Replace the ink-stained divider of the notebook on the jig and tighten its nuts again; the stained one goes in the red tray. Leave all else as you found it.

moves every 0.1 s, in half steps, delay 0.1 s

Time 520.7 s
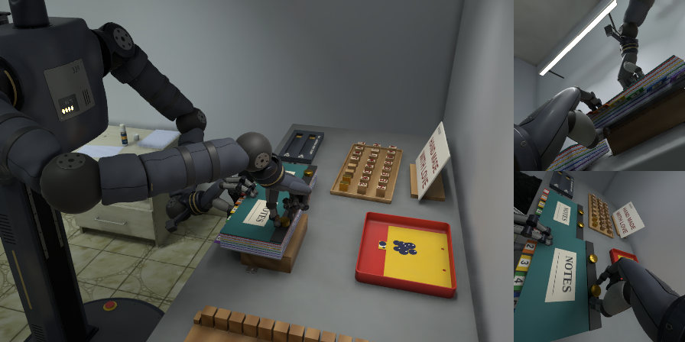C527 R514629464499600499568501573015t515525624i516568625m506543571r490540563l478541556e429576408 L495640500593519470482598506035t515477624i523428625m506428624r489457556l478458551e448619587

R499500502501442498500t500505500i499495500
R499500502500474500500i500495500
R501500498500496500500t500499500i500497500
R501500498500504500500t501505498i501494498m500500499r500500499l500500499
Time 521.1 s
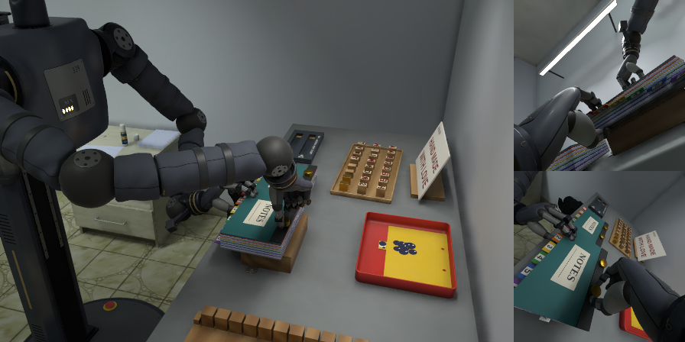C527 R514629465500600500540500592012t515527625i515565626m506543574r490540566l479539560e434578415 L495640500593519470482598506035t515478624i523428625m506428624r489457556l478458551e448619587

R501502498500522500500t501512497i502488496m500500497r500500497l500500497 Lt508449473
R500500500500542500500t502518495i503484494l501500497e483490467
R498500499500560500500m500500497r500500497
R498500499500572500500i502485495m500500497r500500497l501501498e477502468
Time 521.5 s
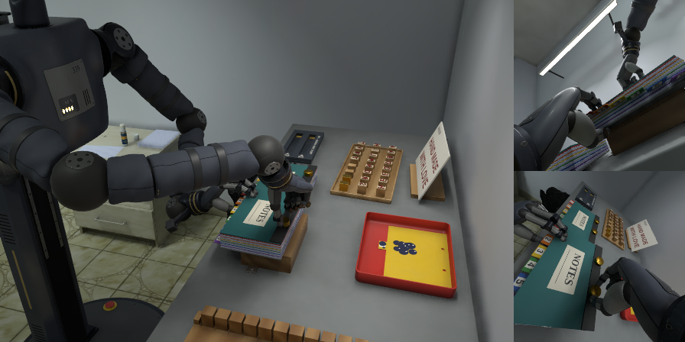C527 R514630464500600500564501577009t514529624i516563625m506543571r490540564l479539557e430576409 L495640500593519470482598506035t515478624i523428625m506428624r489457556l478458551e448619587

R500500500500580500500m500500497r500500497l501500498e481516481
R500500500500582500500m500500497r500500497l500500498
R500500500500582500500m500500497r500500497l500500498
R500500500500588500500
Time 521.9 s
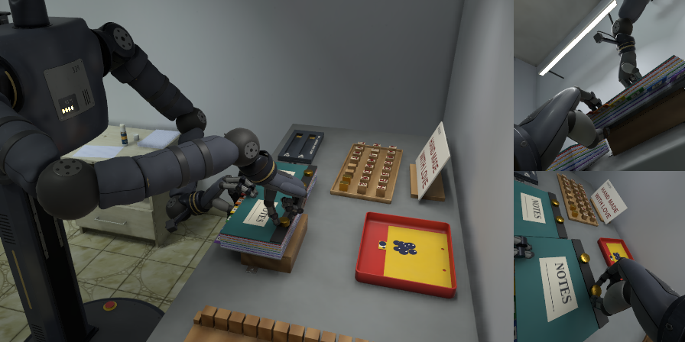C527 R514630464499600500593501536009t514529624i515563625m506543568r490540561l479540555e428578407 L495640500593519470482598506035t515477624i523428625m506428624r489457556l478458551e448619587

R500500500500598500500m500500497r500501497l500501498
R500500500500600500500
R500500500500598500500
R500498500500588500500m500501498r499501498l500501498e535504568
